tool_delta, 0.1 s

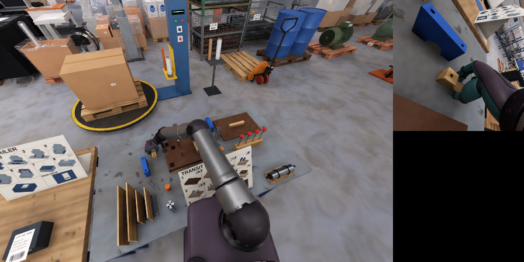R -319 883 525, -7 98 19, -94 0 -35, 27, tips 15 24 125, 24 66 126, 6 67 126, -10 40 66, -22 39 60. Base. Camera 1701, 0 77 63, 100 0 0

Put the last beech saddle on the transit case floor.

R500500500500500500484t501512497i499492498m500496499r500500498l501500498
